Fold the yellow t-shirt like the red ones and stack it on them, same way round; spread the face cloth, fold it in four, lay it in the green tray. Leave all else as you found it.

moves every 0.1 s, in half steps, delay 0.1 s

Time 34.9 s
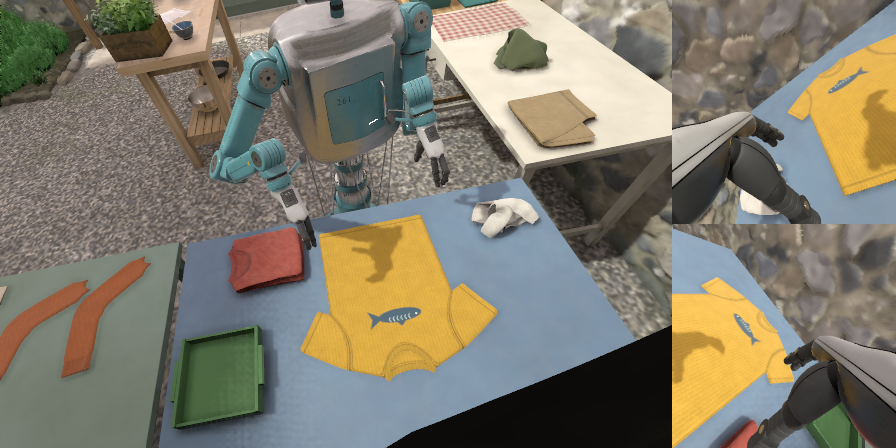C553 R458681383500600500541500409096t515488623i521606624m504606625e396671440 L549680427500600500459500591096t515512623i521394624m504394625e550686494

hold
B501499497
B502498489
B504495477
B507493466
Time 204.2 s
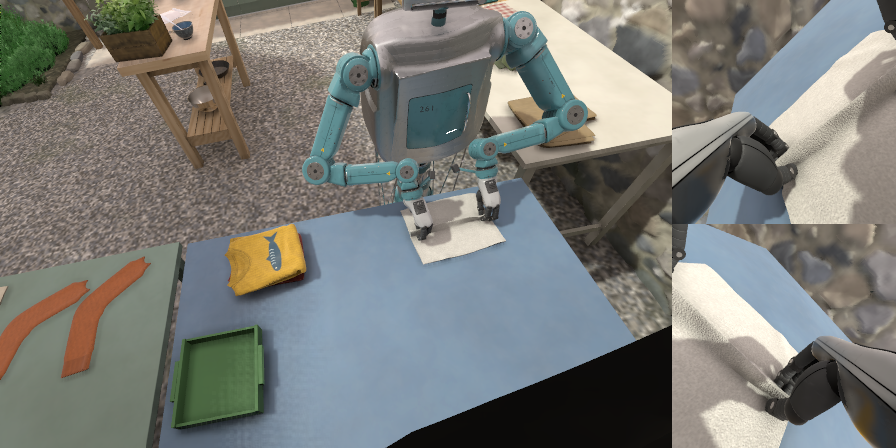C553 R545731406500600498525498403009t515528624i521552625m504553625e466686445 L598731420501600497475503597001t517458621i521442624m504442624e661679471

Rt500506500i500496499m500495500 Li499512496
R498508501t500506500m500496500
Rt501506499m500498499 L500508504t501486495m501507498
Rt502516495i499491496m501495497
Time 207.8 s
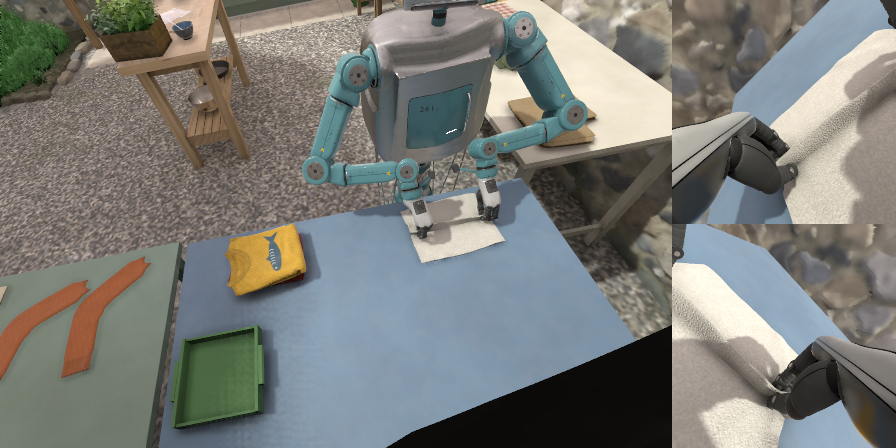C553 R545731406500600498525498403001t515533625i521548625m507549626e466686446 L598731421501600498475502597001t517459622i521442624m504443625e661679471

R499490503 L501492502
R498476501 L501476502503502501500
R498462501500502500500 L500462500i499513495
R499454503503504501500 L499454498503504501500t501484494
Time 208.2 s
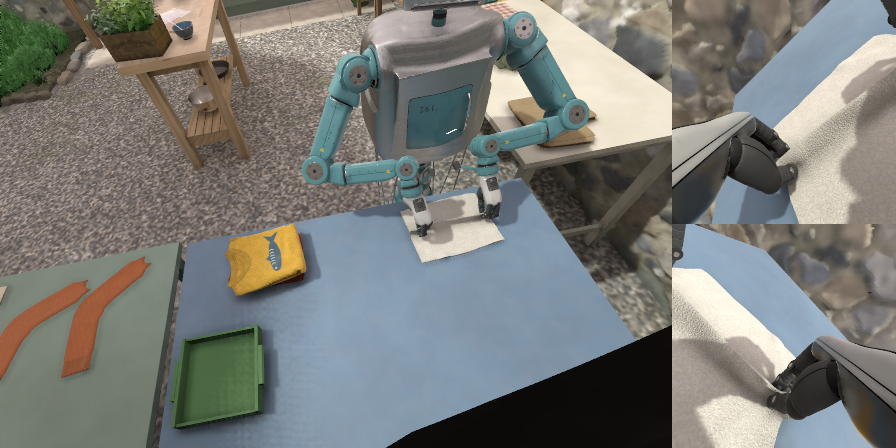C553 R545726407501600499524498403001t515533625i521548625m507549626e466686445 L598727421500600499476501597001t517459622i521442624m504443625e662678470

R500448504504504500500 L501446497503504501500
R500444504503506501500 L503442496503506501500m500508497e510474479
R498442505501508502500 L503442496502506499500i499514495
R499444507501508502500 L501442497500506500500
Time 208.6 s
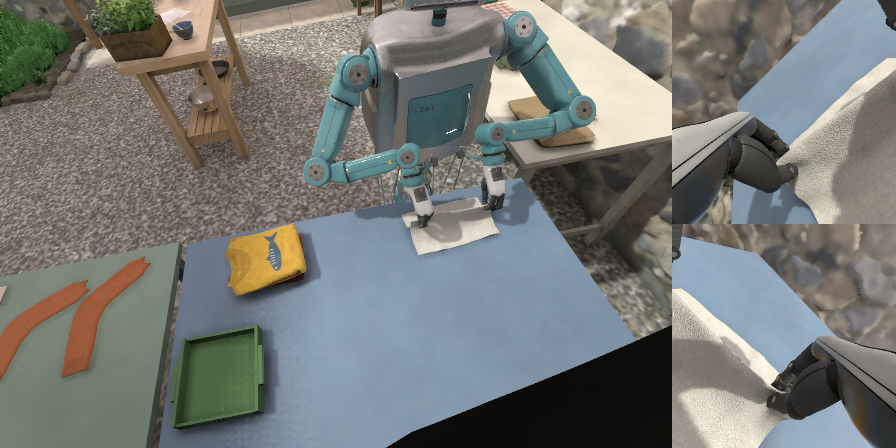C553 R544716408500600500520500402001t515532625i521548625m507549626e468685442 L598716420500600500480500598001t517458622i521442625m504443625e663674467

R499446507501506502500e520494477 L499444498501506502500t501483493
R500452504504504500500e521492474 L501450497504506500500i500515494m501509496
R500458500507504501500 L500460496507504501500
R500476500 L500476496
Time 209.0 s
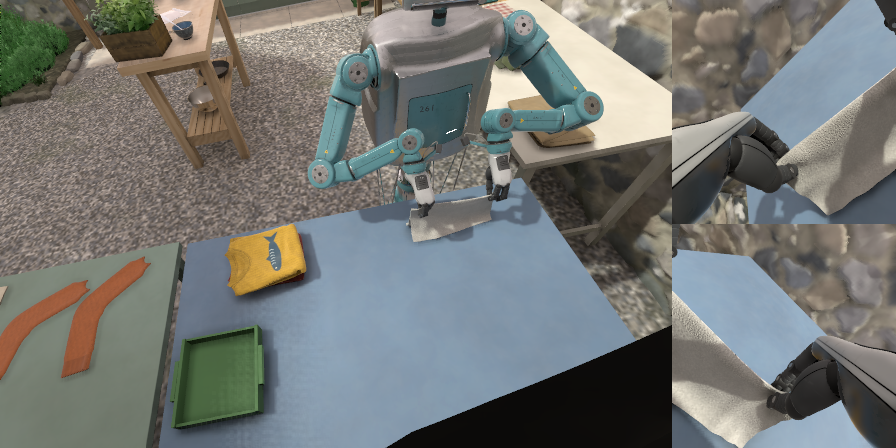C553 R544705409500600502516502401001t515532625i521548625m507549626e472684438 L598705420499600502484498599001t517459623i521442625m504443625e664670463

R500492500
L500500500502500499500
hold
hold
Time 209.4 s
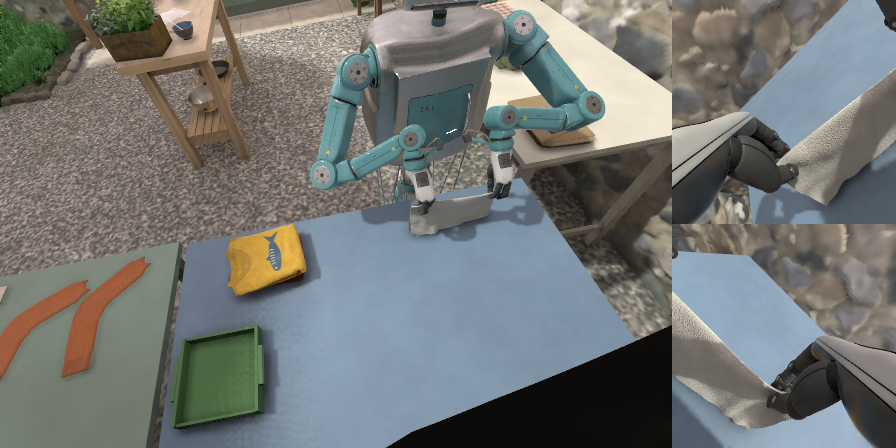C553 R544702409500600504516504401001t515532625i521548625m507549626e474684436 L598703420499600504484496599001t517459623i521442625m504443625e664668462

hold
hold
hold
hold
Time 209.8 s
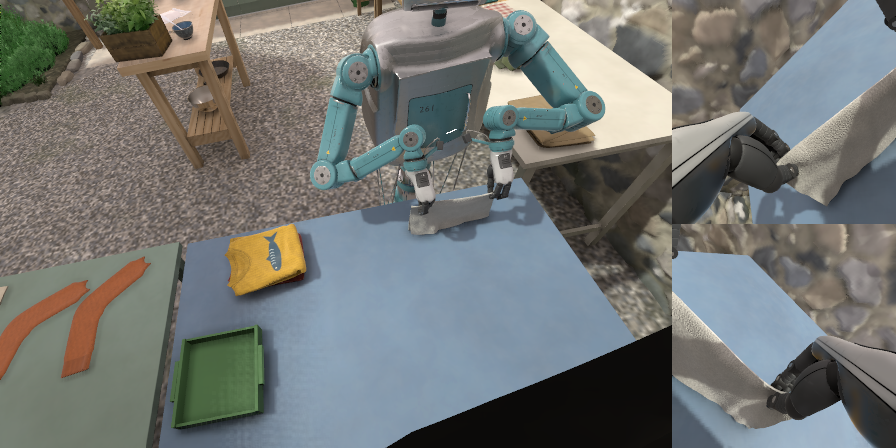C553 R544702409500600504516504401001t515532625i521548625m507549626e474684436 L598703420499600504484496599001t517459623i521442625m504443625e664668462

hold
hold
hold
hold
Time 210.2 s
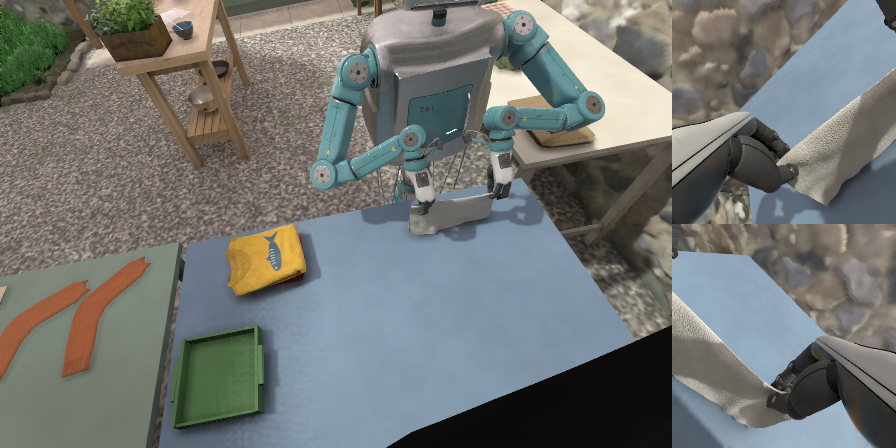C553 R544702409500600504516504401001t515532625i521548625m507549626e474684436 L598703420499600504484496599001t517459623i521442625m504443625e664668462

hold
hold
hold
hold
